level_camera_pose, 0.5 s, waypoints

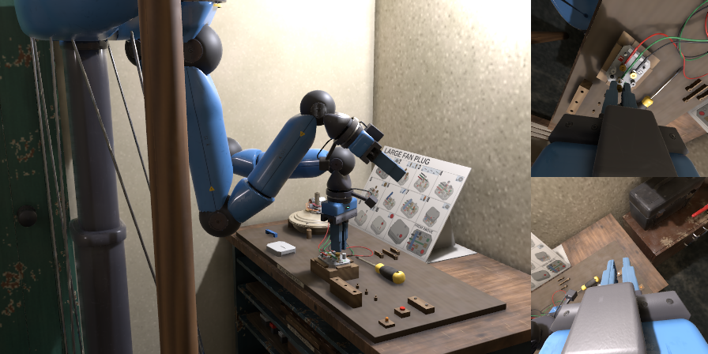R 279 291 1271, 77 64 -1, -1 0 -100, 14. L 180 531 1480, -1 100 1, 67 0 74, 11. Base. Camera 638, 0 23 97, 100 2 0
R570573568577564499499500400014 L545633620499600501567500574011 B500500500

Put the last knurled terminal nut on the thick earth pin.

L545636620499600500567500574007
